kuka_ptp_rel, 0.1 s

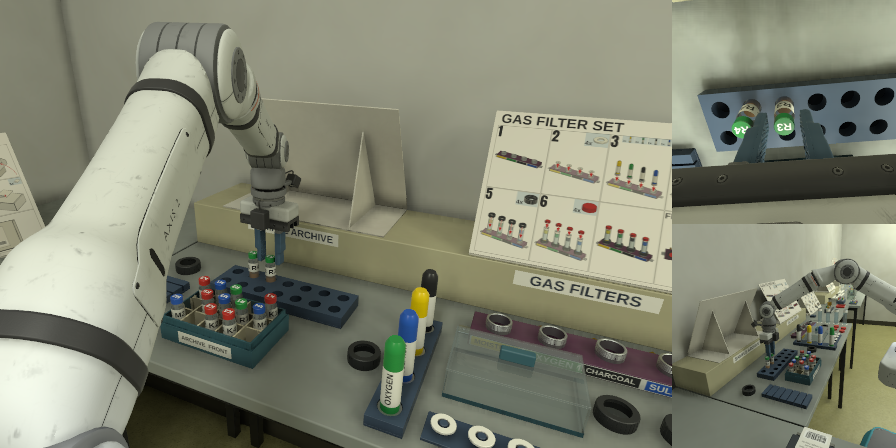R joints -33 53 68 0 59 20, 632 368 79, 0 0 -100, 22 -98 0, 32. Torso joints 524. Camera 42 -227 486, 75 54 -37, 60 -80 3

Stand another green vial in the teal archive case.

PTP_REL {A1 0.02, A2 0.08, A3 0.00, A4 0.01, A5 -0.08, A6 -0.02}
GRIP(0.0)
